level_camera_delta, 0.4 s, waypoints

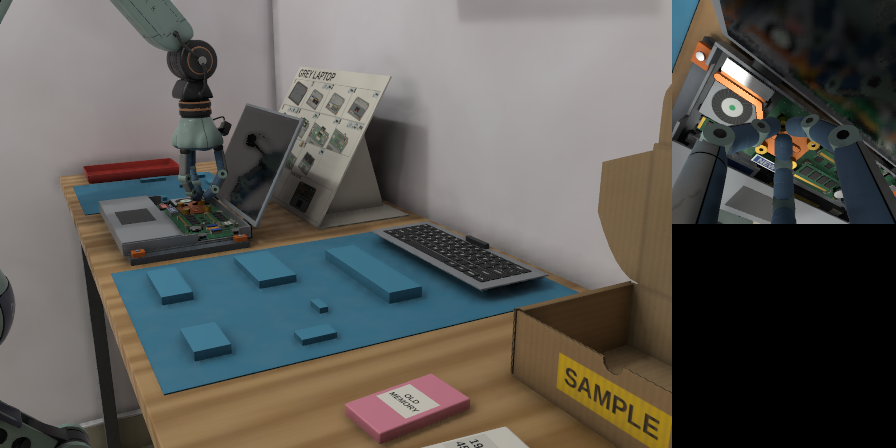R -266 300 1248, -1 100 0, 55 0 -83, 7, tips 0 -12 145, 10 5 145, -10 5 145. Base. Camera 345, 0 28 96, 100 2 0

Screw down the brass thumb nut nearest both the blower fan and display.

R501501502500394500510t500496501i504502502m496503502 B500500500
